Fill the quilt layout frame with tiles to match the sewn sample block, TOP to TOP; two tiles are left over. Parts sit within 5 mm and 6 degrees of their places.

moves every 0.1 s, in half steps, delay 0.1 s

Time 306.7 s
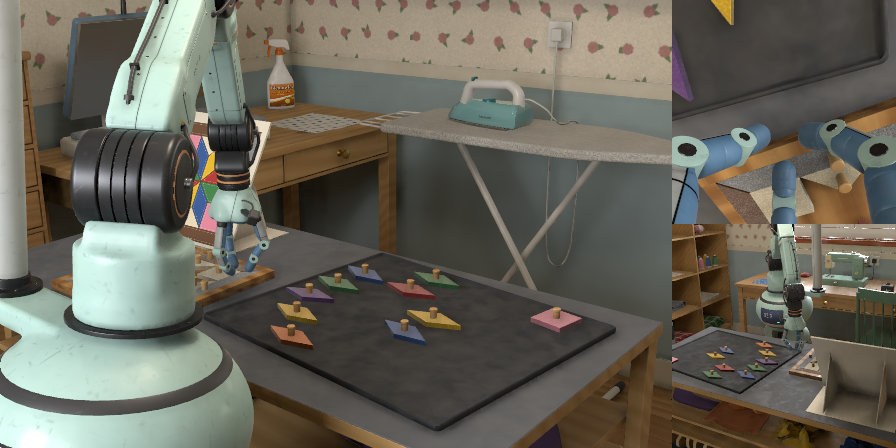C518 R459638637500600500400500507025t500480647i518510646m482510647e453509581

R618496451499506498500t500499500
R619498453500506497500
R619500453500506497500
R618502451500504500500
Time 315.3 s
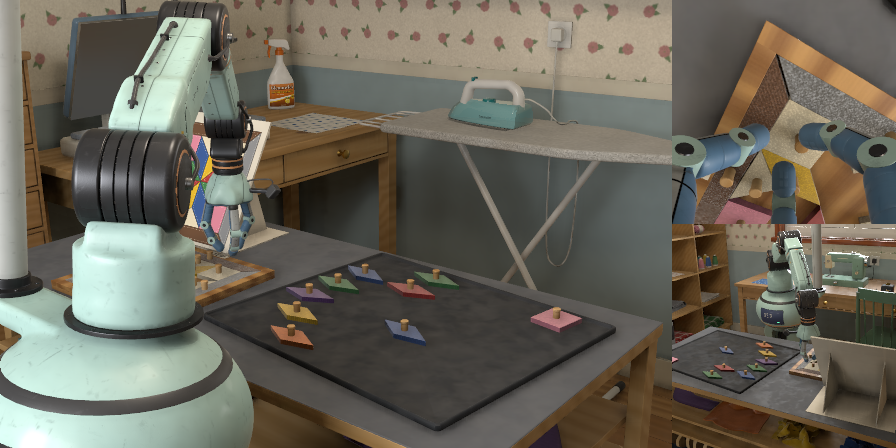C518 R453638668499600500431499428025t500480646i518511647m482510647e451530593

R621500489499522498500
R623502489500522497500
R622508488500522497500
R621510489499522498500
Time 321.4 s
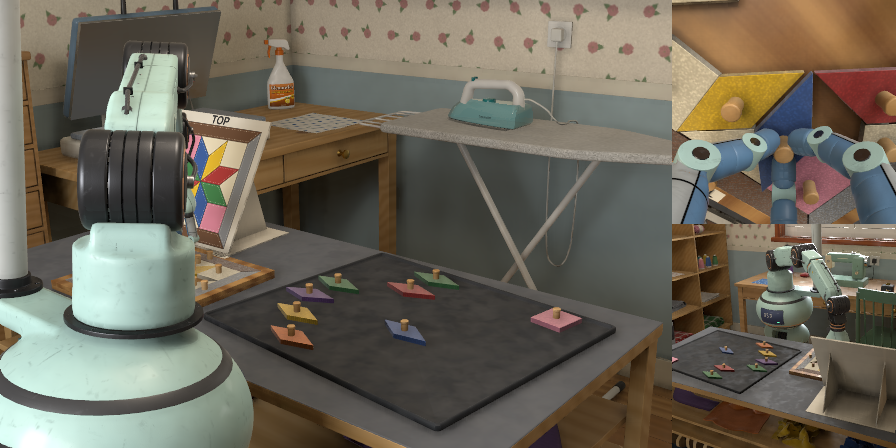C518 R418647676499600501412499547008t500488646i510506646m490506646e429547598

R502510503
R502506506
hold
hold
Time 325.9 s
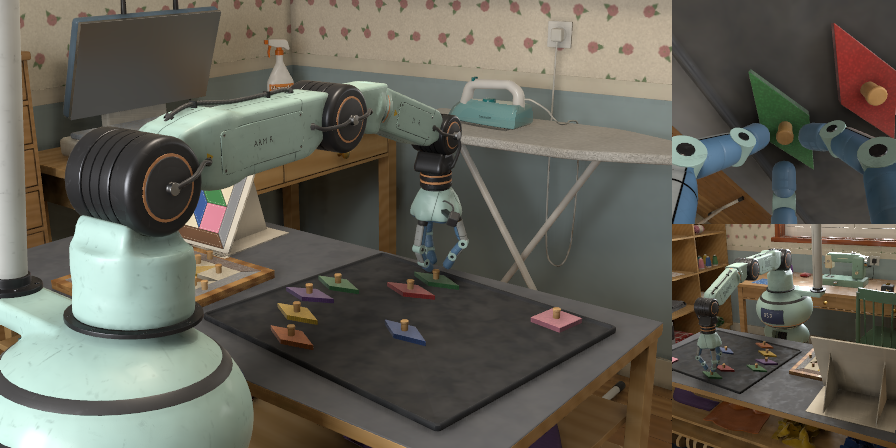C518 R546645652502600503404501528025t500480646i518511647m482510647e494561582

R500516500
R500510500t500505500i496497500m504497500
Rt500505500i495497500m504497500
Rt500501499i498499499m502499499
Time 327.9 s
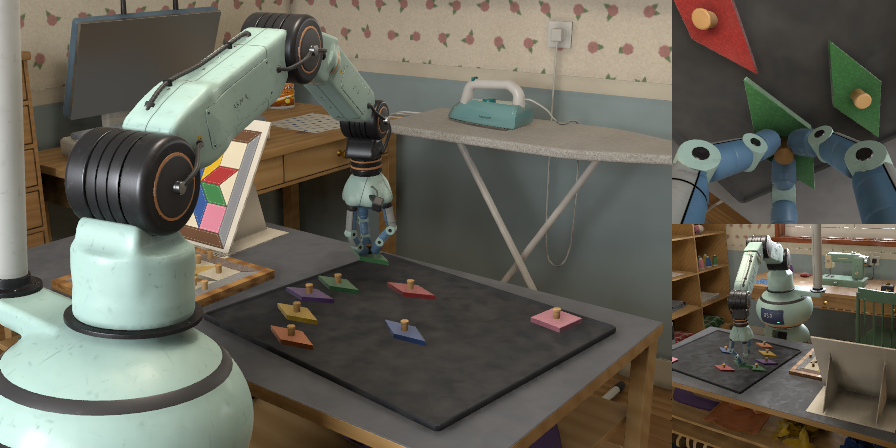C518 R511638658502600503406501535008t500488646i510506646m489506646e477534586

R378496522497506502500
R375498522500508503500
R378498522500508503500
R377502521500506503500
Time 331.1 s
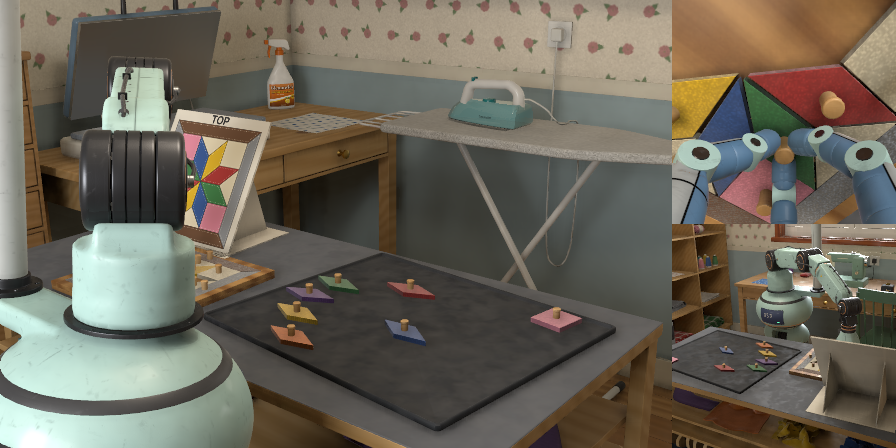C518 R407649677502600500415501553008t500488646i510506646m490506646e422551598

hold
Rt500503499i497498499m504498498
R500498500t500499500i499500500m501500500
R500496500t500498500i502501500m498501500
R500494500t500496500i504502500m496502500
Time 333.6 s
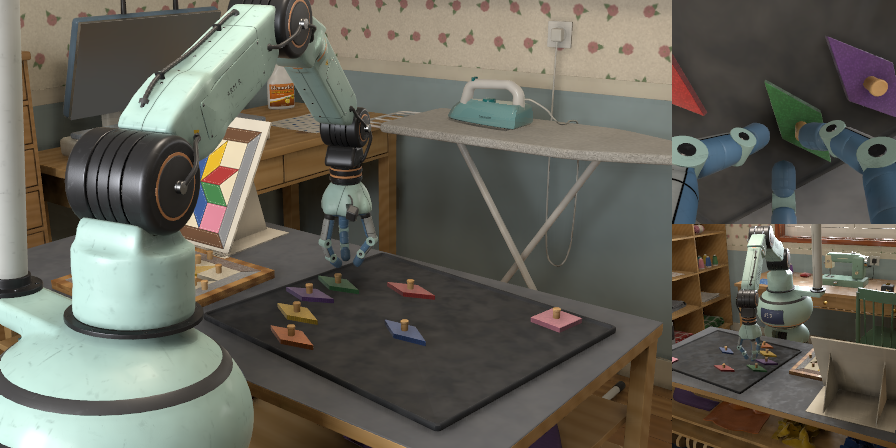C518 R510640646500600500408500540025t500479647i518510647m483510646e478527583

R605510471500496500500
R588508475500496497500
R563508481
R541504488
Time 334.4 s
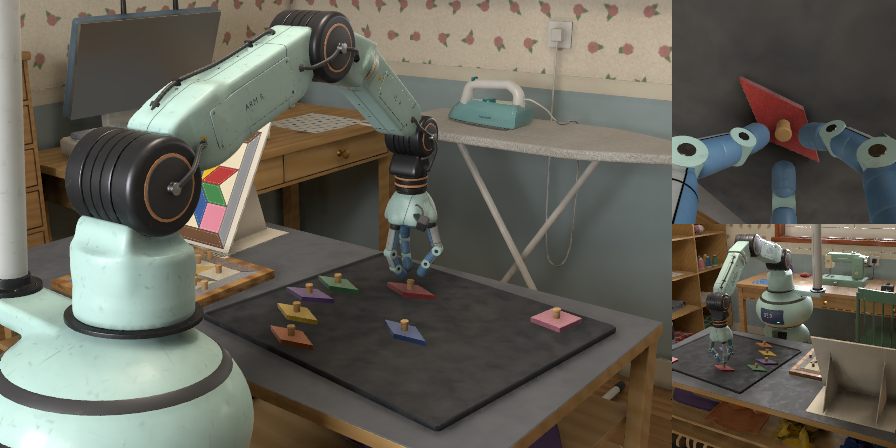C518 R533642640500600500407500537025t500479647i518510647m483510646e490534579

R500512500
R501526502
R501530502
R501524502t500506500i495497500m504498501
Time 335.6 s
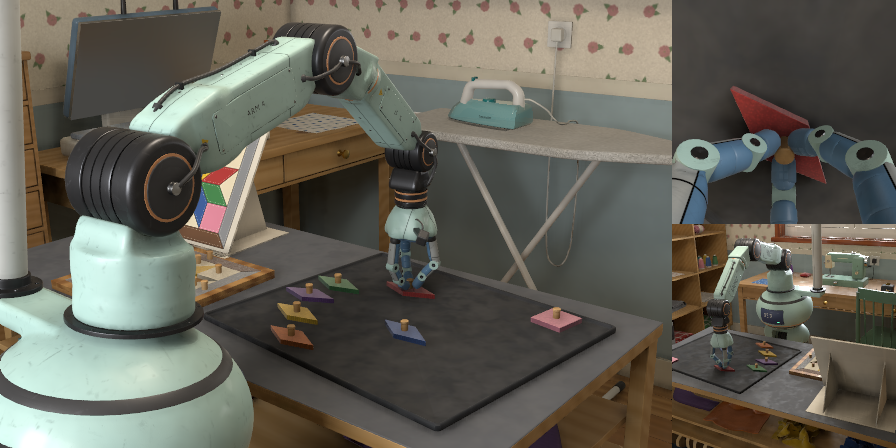C518 R533649640500600500407500537008t500488645i511506645m490506646e491538580

hold
R500494500
R498484501
R487468502
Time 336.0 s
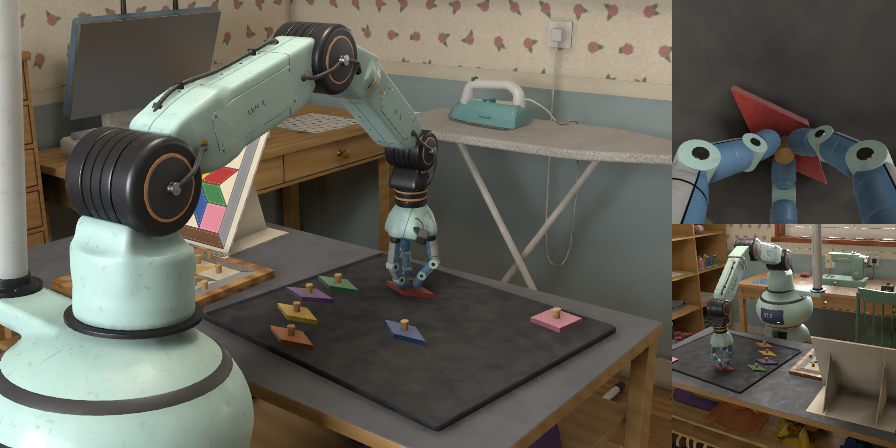C518 R533648640500600500407500537008t500488646i511506645m490506646e490538580

R469456505499498498500
R434458511499492498500
R403472516500488500500
R388482520500488500500
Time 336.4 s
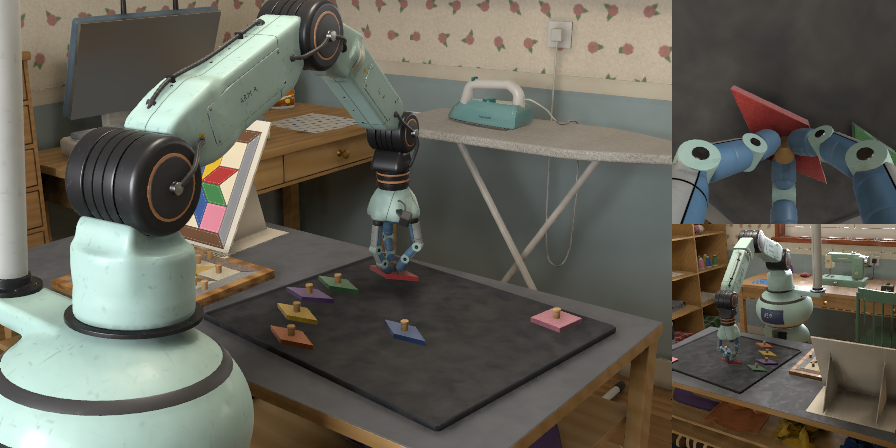C518 R519640642501600500405501532008t500488646i511506645m490506646e483526580

R384488521498488501500
R385494522498488501500
R385496522500486503500
R384496521500486503500
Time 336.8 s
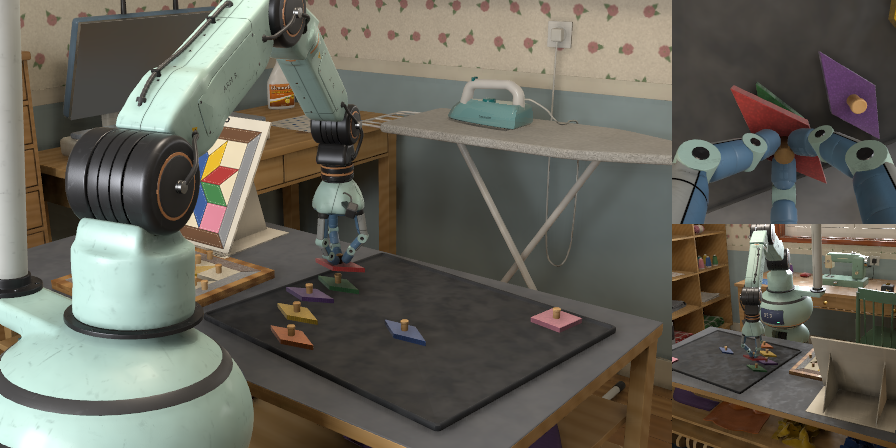C518 R497638647501600500403501524008t500488646i511506645m490506646e473521583

R384498521500488500500
R384500521500488500500
R384504521500486503500
R385506522500486503500
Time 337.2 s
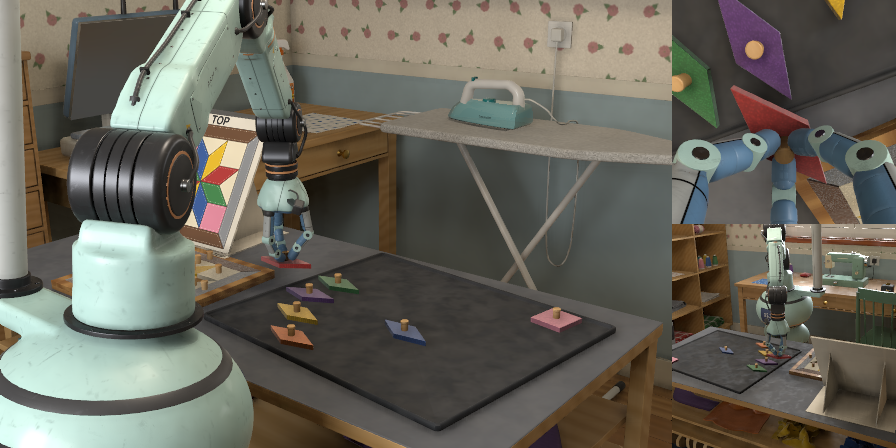C518 R471638651501600500401501514008t500488646i511506645m490506646e460518585

R387506521500488500500
R387506521500488500500
R388508520501488502500
R399510517501488502500
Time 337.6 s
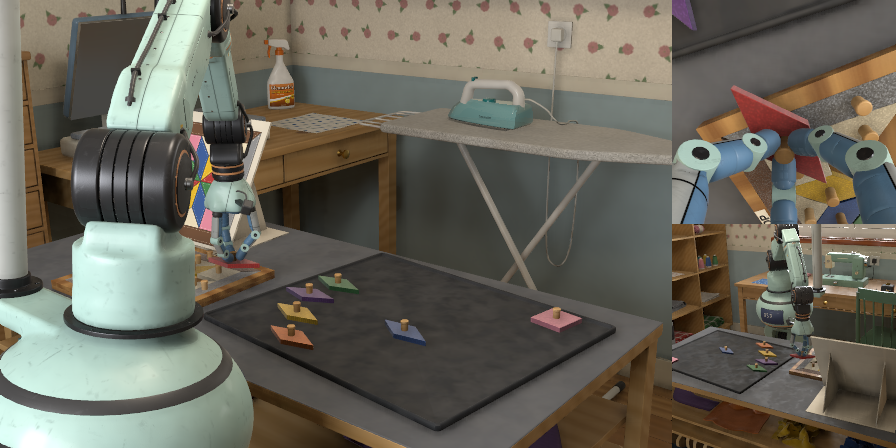C518 R443639656501600500400501503008t500488646i511506645m490506646e444520589

R415508515500490500500
R441506511498492501500
R461504508
R481502504501498502500
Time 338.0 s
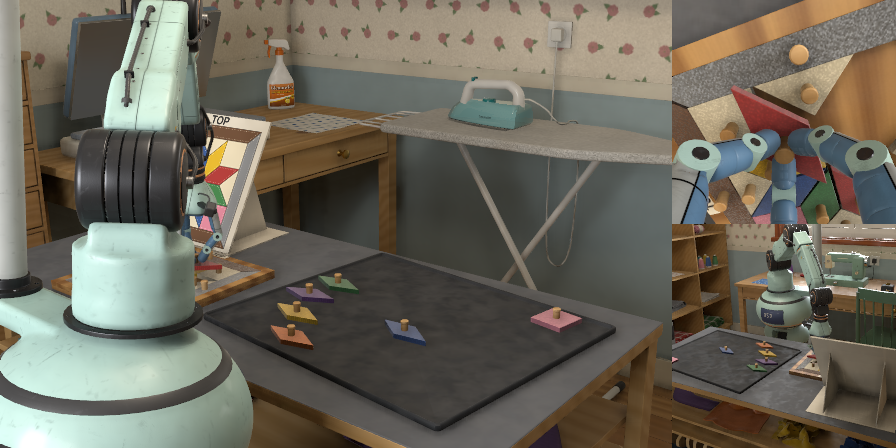C518 R429641659501600499400501498008t500488646i511506645m490506646e436524591

hold
R500500500
hold
hold
R497510500503500500500
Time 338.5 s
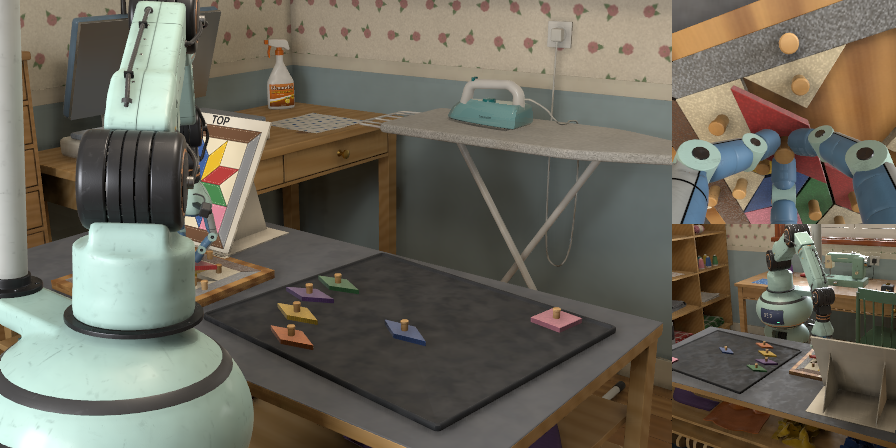C518 R428641659500600500400500497008t500488646i511506645m490506646e435524591

R496518498507500500500
R496520498
R497518500
R500512500
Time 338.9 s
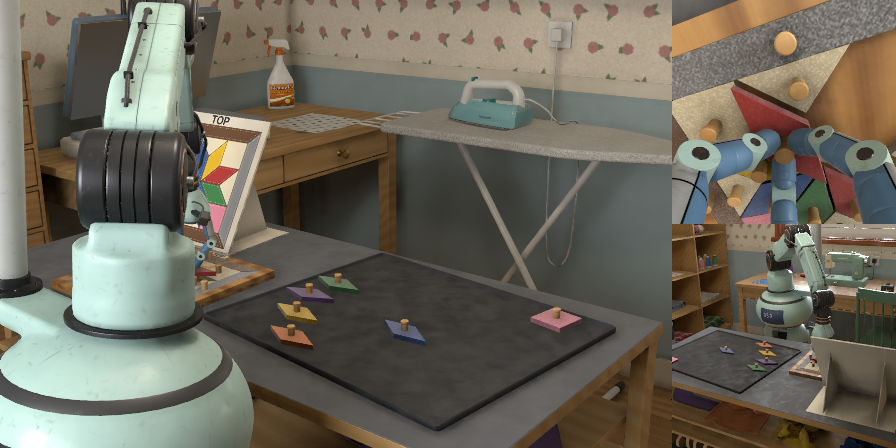C518 R427645659501600503400501497008t500488646i511506645m490506646e435524591

hold
hold
Ri494496498m507496496
R498500501
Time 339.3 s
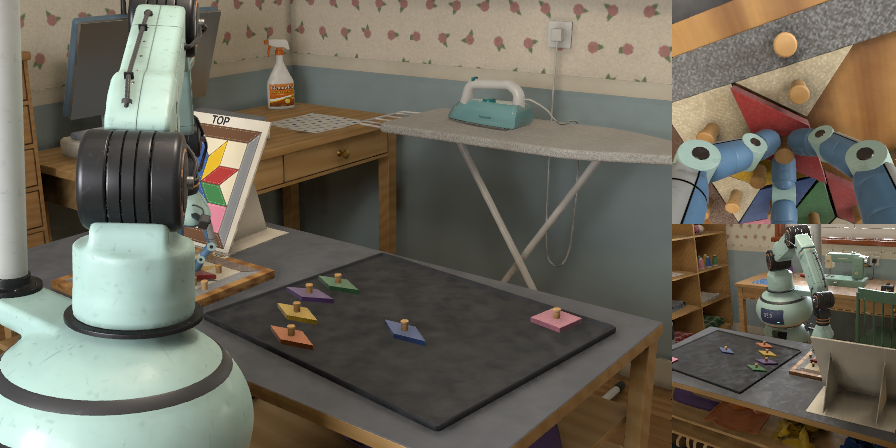C518 R427646659501600503400501497008t500488646i511506646m490506646e435525592

R498508501
R498514501499500498500
R501514502
R503510500
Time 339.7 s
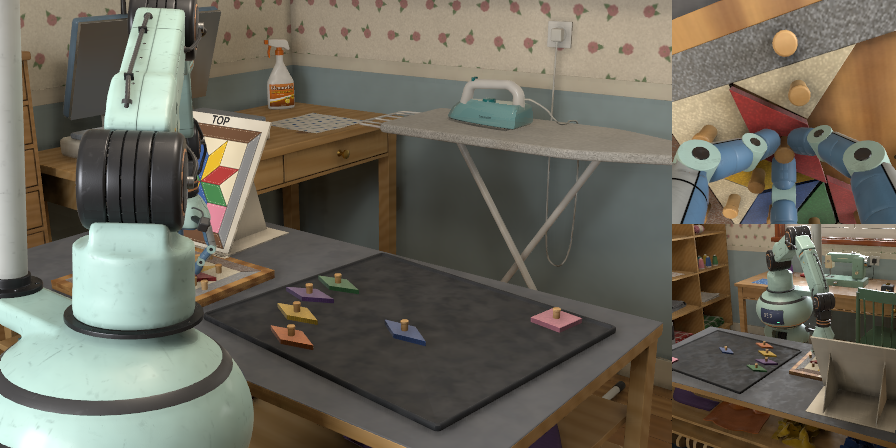C518 R427647659501600503400501497008t500488646i511506646m490506646e435526592

R503506500
hold
R500502500
hold
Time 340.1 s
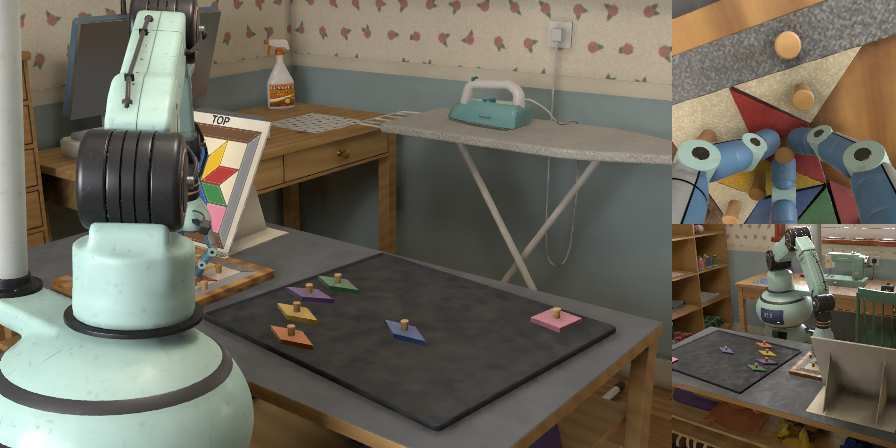C518 R427649659501600502400501497008t500488646i511506646m490506646e435528593

hold
hold
R499500498t500504498i495498497m505497497
Rt500501499i498499499m502499499
R499498498t500499500i501501500m499501500
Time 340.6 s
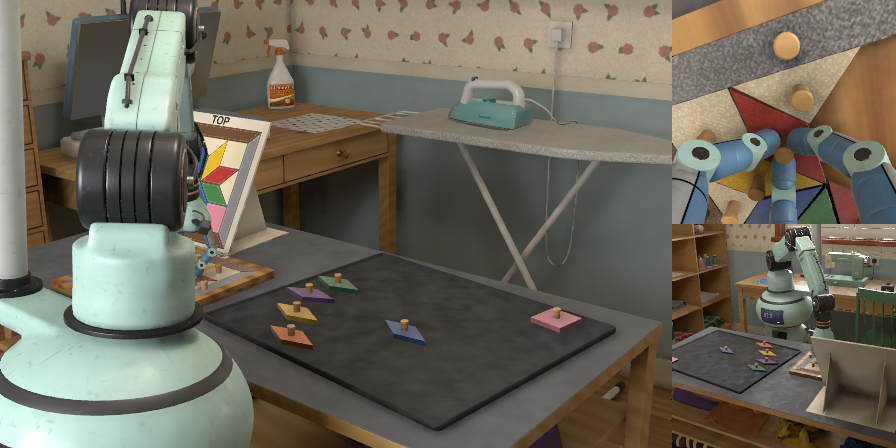C518 R427649659501600502400501497009t500488646i511506646m489506646e435527593

R500496500t500497500i503501500m497502500
R500494500t500495500i505502500m496502500
R500488500t500493500i506504500m494503500
R503478498
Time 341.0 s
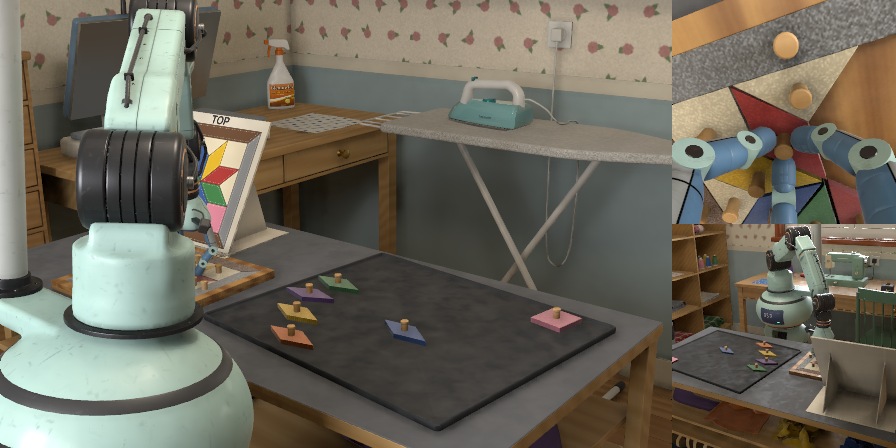C518 R427647659501600503400501497018t500482646i515508646m485508646e435526592

R520468493500502500500
R542464487500504500500
R577474473500508500500m500501500
R607486464500510500500
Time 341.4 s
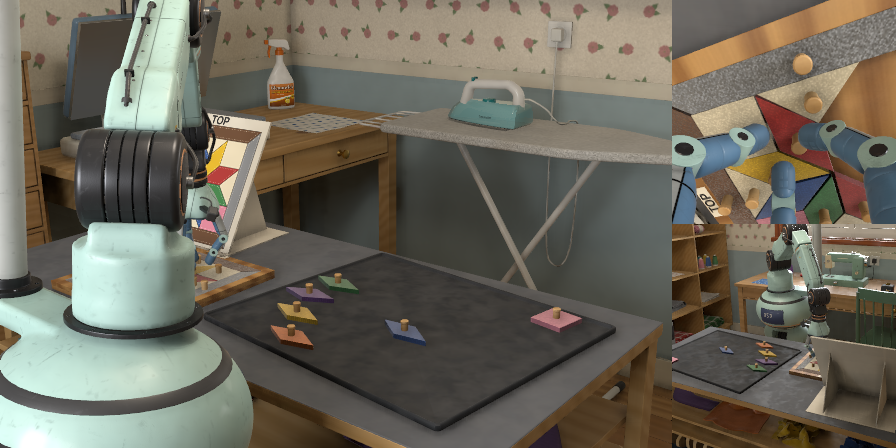C518 R437641656501600503400501500025t500479646i518510646m482510646e440519589

R621492459500512500500
R621494459500512500500
R620494457499512498500
R620494457499512498500
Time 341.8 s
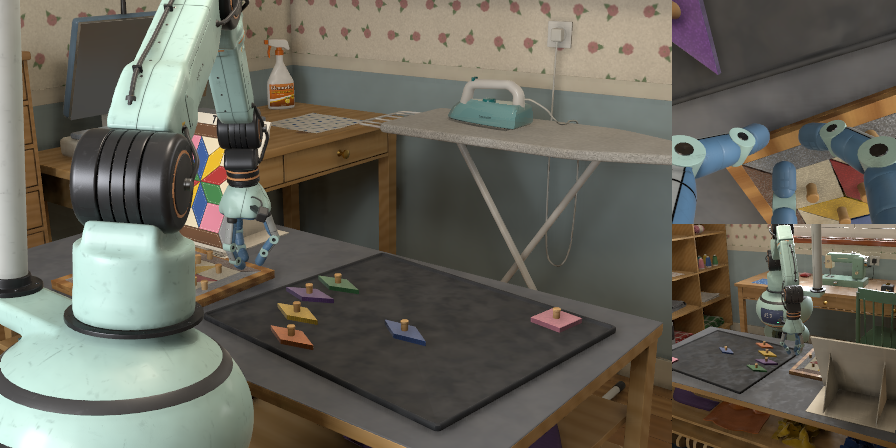C518 R460639648501600503400501508025t500479646i518510646m483510646e451515585

R621496459500512497500
R619498460500512497500
R621498459499512498500
R621498459499512498500
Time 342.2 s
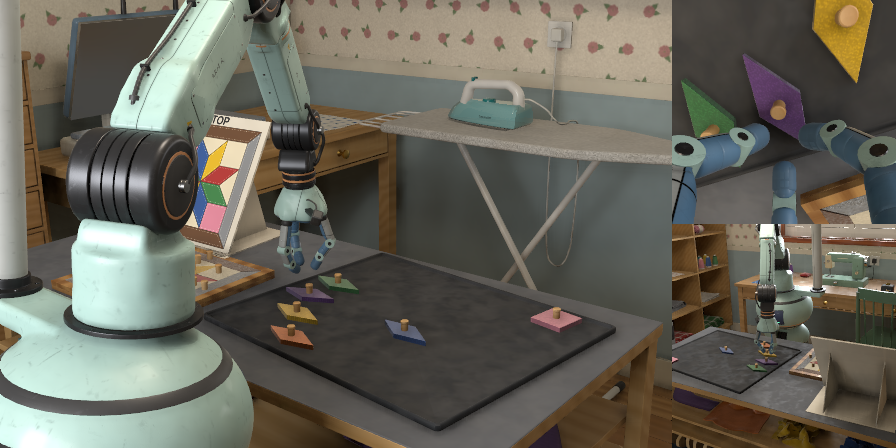C518 R487638638502600503402501517025t500479646i518510646m483510646e465512580

R619498460499512498500
R621500459500512500500
R621502459502512499500
R621504459500512497500
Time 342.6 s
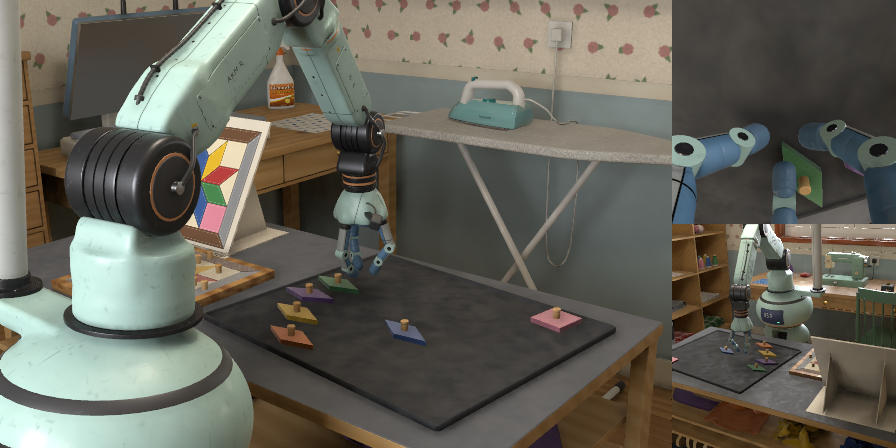C518 R513638629502600503404501526025t500479646i518510646m483510646e479513575

R621504459499512498500
R619504460499512498500
R619506460500512497500
R619506460500512497500
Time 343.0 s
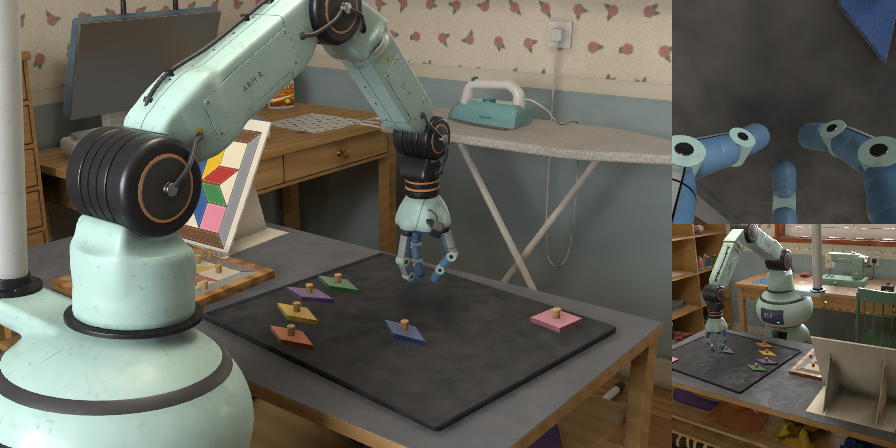C518 R540639620502600503406501535025t500479646i518510646m483510646e492519569

R622508460500512500500
R619508460500512500500
R619508460500512497500
R618508461500512497500
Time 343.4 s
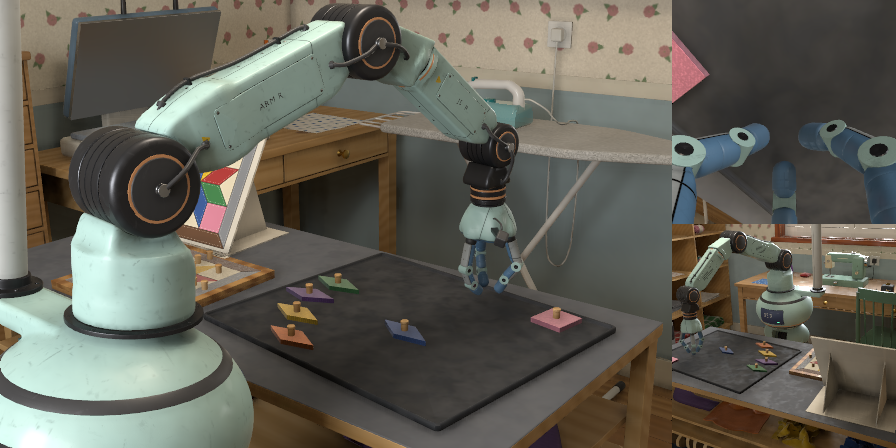C518 R570641610503600502410501545025t500479646i518510646m483510646e508534562

R606510465502512499500
R590510471502510499500
R566506482500506497500
R543502488
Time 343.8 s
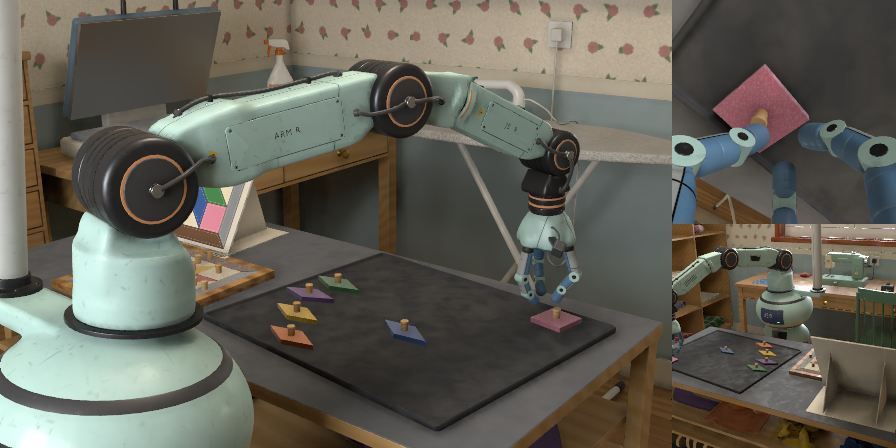C518 R589642603503600503414501551025t500479646i518510646m483510646e517554557

R522500493
hold
R501500502500502500500
hold
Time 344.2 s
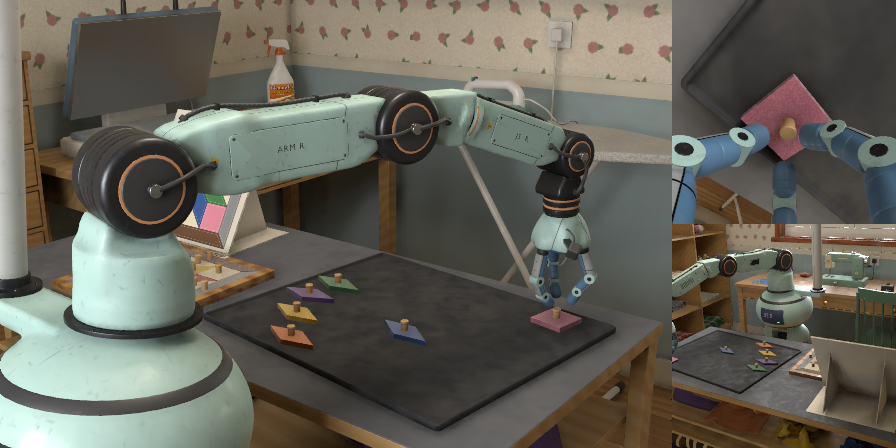C518 R592642602504600503414502551025t500479646i518510646m483510646e518558557

hold
R497514500
R496526498
R497528500
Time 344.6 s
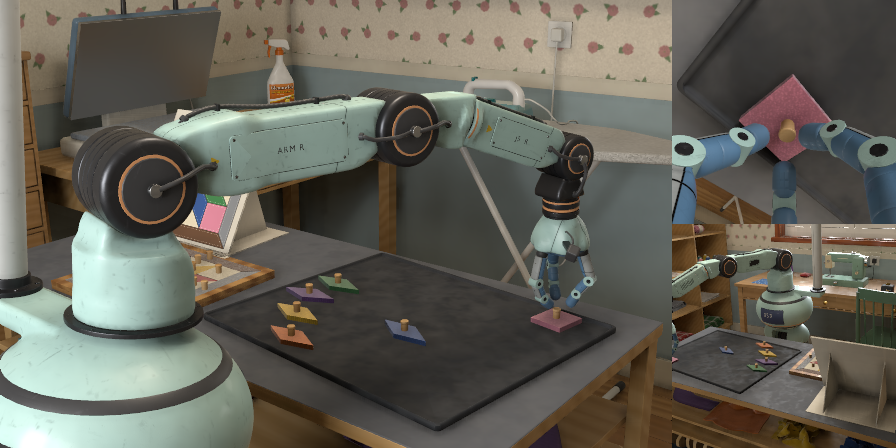C518 R592645602503600503414502552025t500479646i518510646m483510646e518560557

R500524500t500504500i496498500m503498500
R500518500
R500508500i496498500m503498500
Rt500504500i496498500m504498500
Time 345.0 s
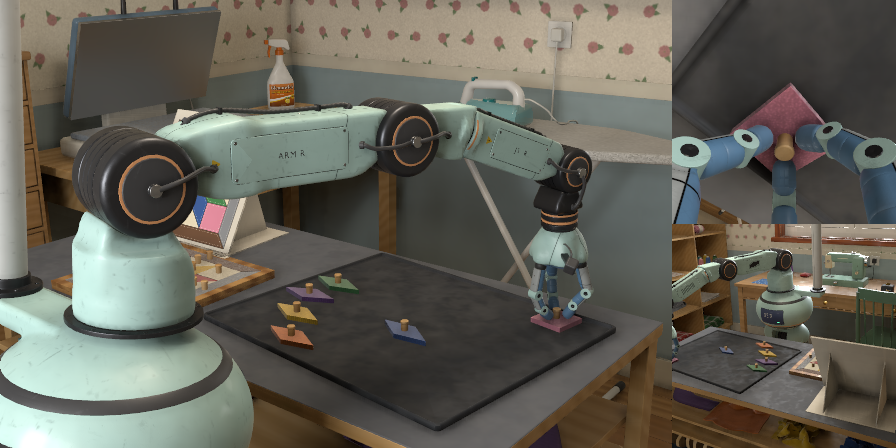C518 R592649602503600503414502552019t500483646i515509646m485509646e518563557

Ri496498500m504498500
Rt500504500i497498500m504498500
Rt500501500i497498499m502498499
Rt500504498i494496497m506496497
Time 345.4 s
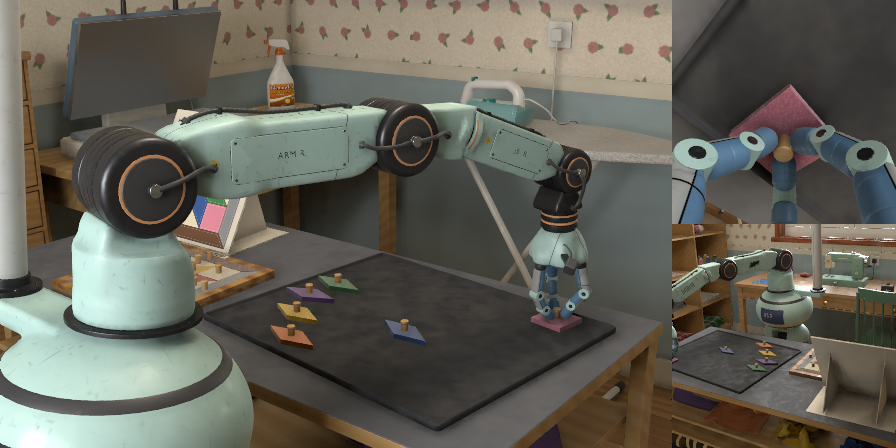C518 R591649602503600503414502552011t500486646i512507647m489507646e518563557

Rt500505497i492495496m507496496
Rt500506497m507496496
R501494502
R498484501m506497497
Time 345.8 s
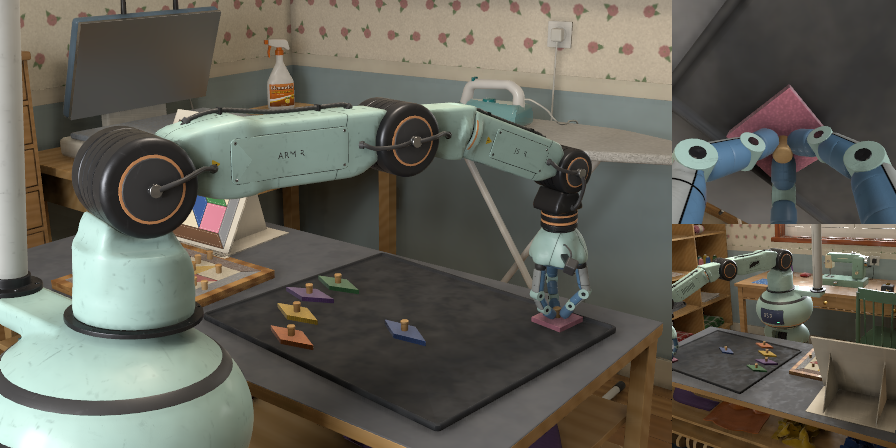C518 R591649602503600503414502552008t500487646i510506646m490506645e518563557

R487466502
R468454506498498501500
R429460512
R395472519498498501500
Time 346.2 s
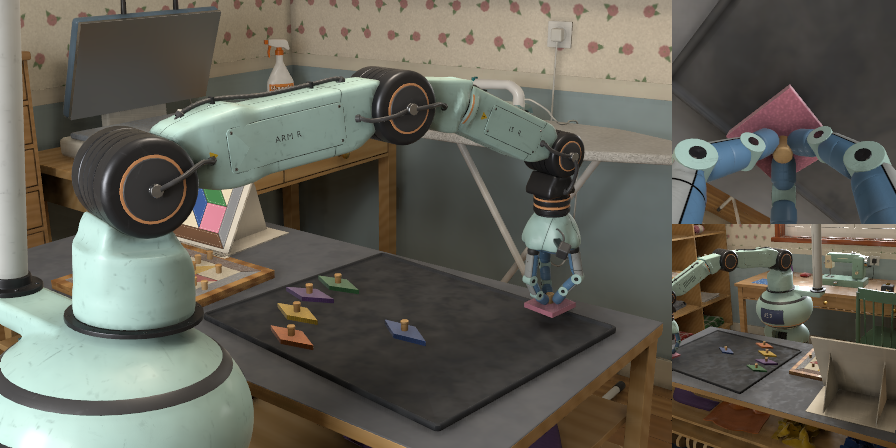C518 R584641604503600502414502551008t500487646i510506646m490506645e514545559

R378480522498496501500
R377492521498496501500
R377496521498496501500
R378496522
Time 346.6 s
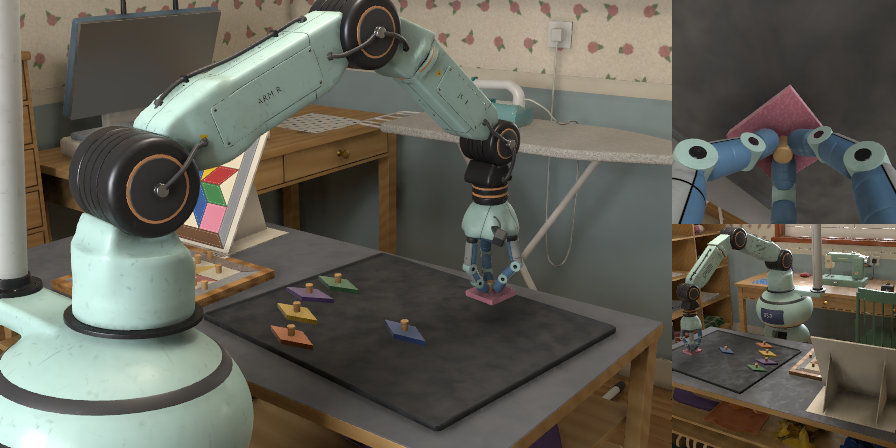C518 R561638608504600502413502549008t500487646i510506646m490506645e505527562

R379496521500496503500
R378496522498496504500
R378496522498496504500
R378498522
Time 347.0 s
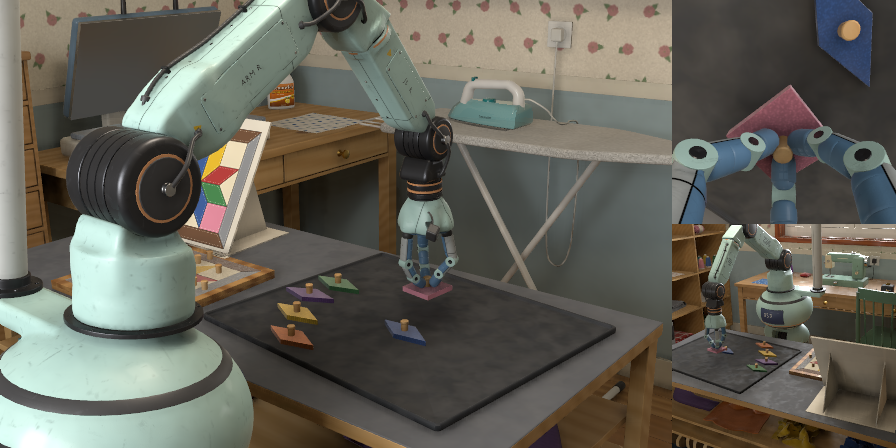C518 R534637613503600501412502547008t500487646i510506646m490506645e492514565

R380498523500496503500
R380500523
R380500523500496503500
R380500523
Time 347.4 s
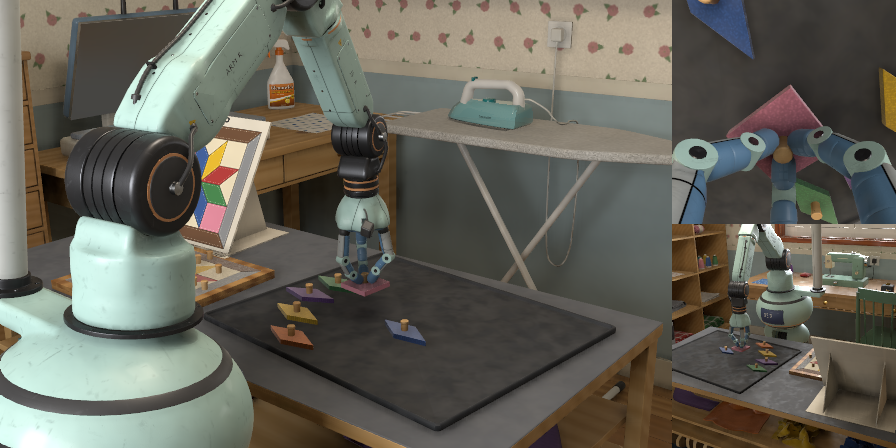C518 R504637619502600501410502544008t500487646i510506646m490506645e476506570

R380500523500498503500
R378502522500496503500
R380502523498496501500
R379504524498496501500
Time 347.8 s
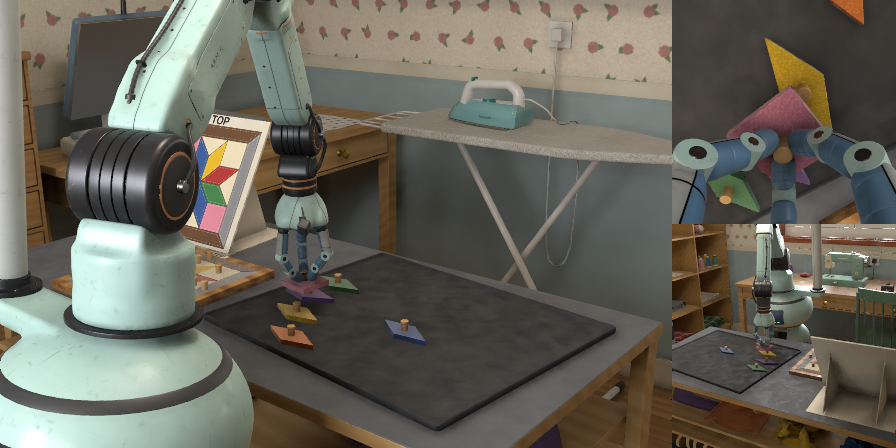C518 R477637624502600500409502542008t500487646i510506646m490506645e463504574

R380506523500496503500
R380506523500496503500
R380504523500496503500
R380506523500496503500i494495497
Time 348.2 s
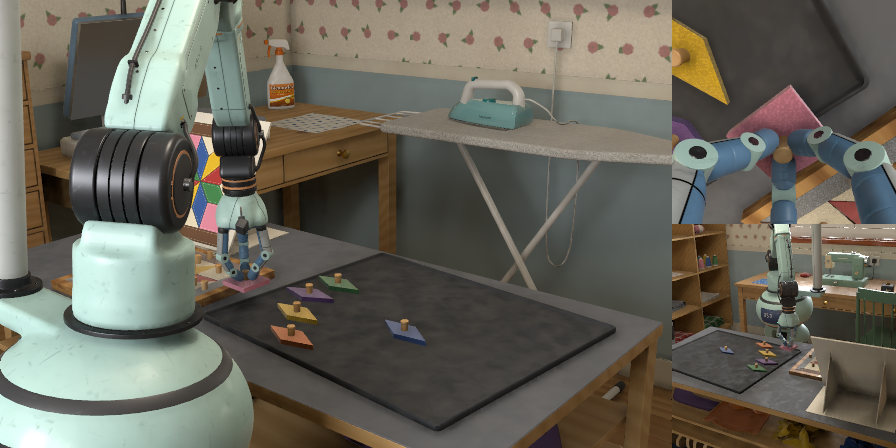C518 R451639630502600500408501539008t500487646i510506646m490506645e449505579

R380506523
R383506523500498503500
R397506521500496503500
R413506516
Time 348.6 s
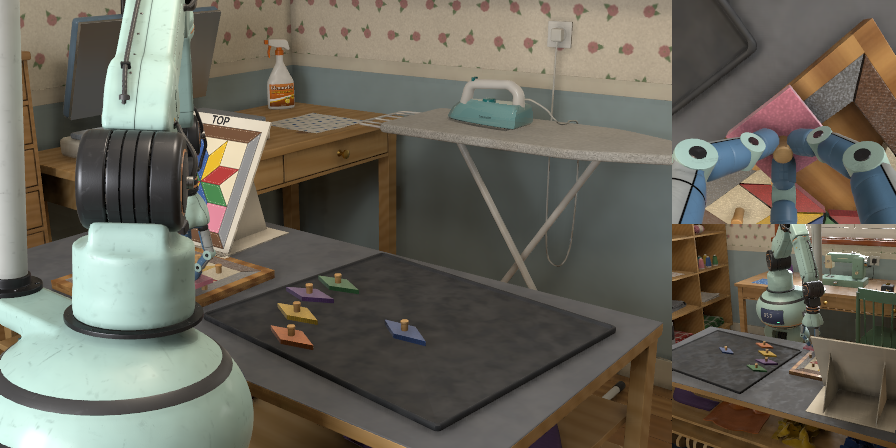C518 R425640634501600499407501537008t500487646i510506646m490506645e435508582

R438504513
R461502508501498502500
R481500504
R494500502
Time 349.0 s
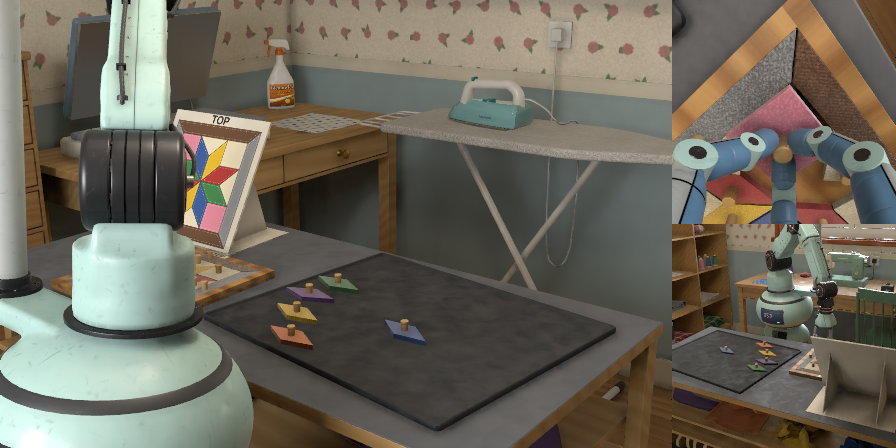C518 R415641636501600500407501536008t500487646i510506646m490506645e430510583

hold
R500500500
R500500500
R499502506498496501500
R498506511497494502500
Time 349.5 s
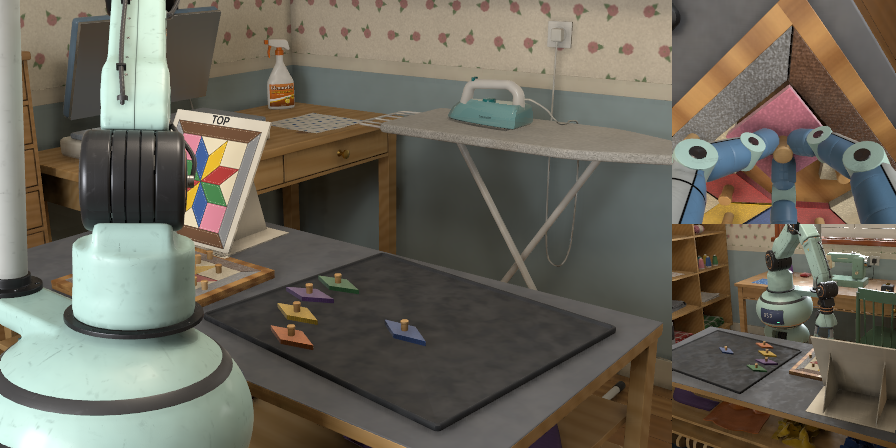C518 R415641637500600499406500535008t500487646i510506646m490506645e429511583

R499514508498496501500t500506498i494495496m505498498
R500518503
R500520500
R500522500
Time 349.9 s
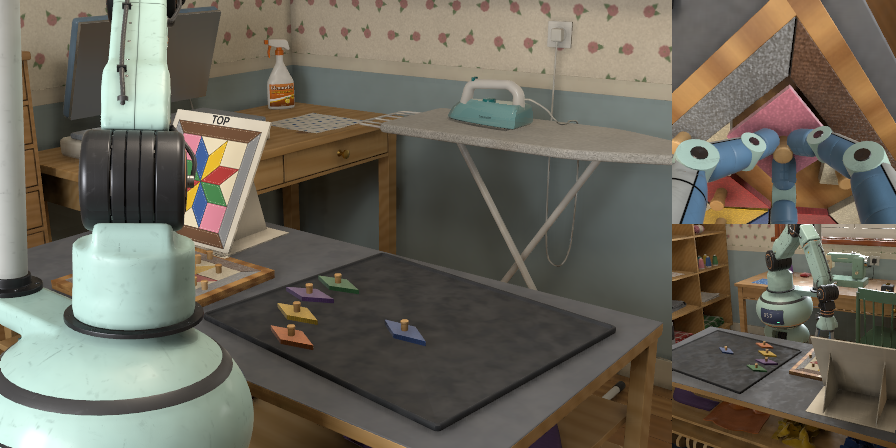C518 R415644638499600498406500533008t500487646i510506646m490506646e429514585

R500520500
R500514500
R500512497
R501510494
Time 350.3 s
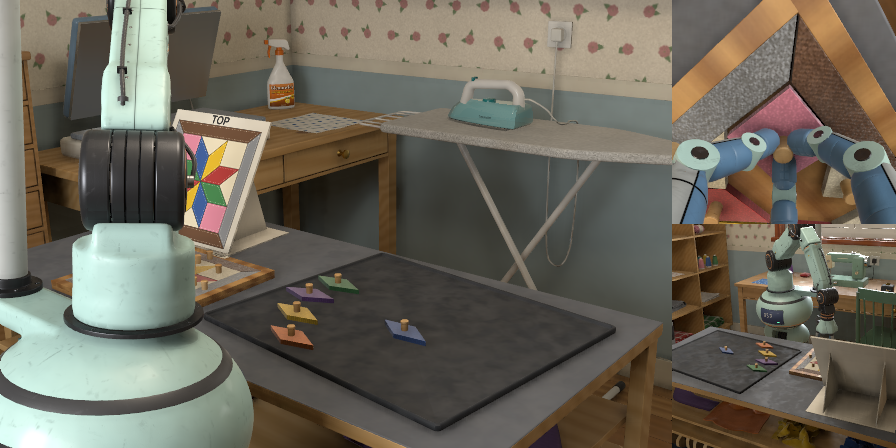C518 R415648638499600498406500533008t500487646i510506646m490506646e429516587

R501506494
hold
R500502497
hold
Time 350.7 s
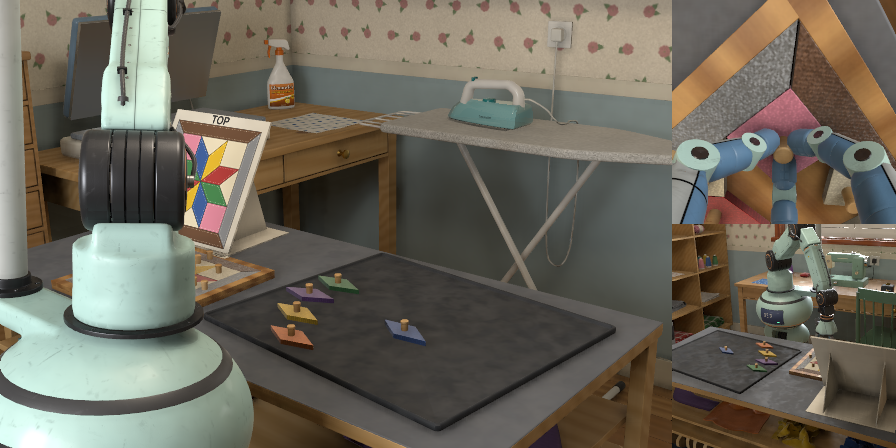C518 R415649637499600499406500533008t500488646i510506646m490506646e429516587

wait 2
R500500497t500504498i495496497m504497498
Rt500501499i498499499m501499499
R500498497t500499500i501501500m499501500
R499496498t500497500i503502500m498502500
R500494500t500495500i505502500m496502500
